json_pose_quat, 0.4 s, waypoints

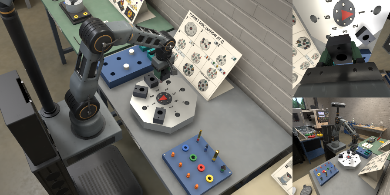R 467 14 202, 0 0 -100, -100 -7 0, 48. Base. Camera -91 -718 1153, 34 52 -78, 85 -52 2
{"arm": {"position": [0.467, 0.014, 0.202], "rotation": [0.001, 0.733, -0.680, -0.001], "gripper": 0.048}, "base": [0.000, 0.000, 0.000]}

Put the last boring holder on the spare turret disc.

{"arm": {"position": [0.509, -0.075, 0.206], "rotation": [0.000, 0.863, -0.506, 0.004], "gripper": 0.038}}
